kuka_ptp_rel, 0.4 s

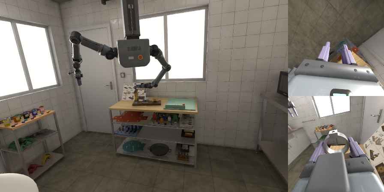R joints 43 42 -108 82 37 35 58, 437 -61 275, 33 95 0, 95 -33 -1, 78. L joints 32 126 -71 117 -47 12 2, 169 620 416, 0 0 -100, 100 0 0, 40. Torso joints 766. Base. Camera -1606 239 655, 95 -19 -25, -21 -97 -7

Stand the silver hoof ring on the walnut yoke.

R: PTP_REL {A1 -1.33, A2 -1.19, A3 0.70, A4 -2.50, A5 0.43, A6 1.19, A7 0.25}
R: GRIP(68.4)
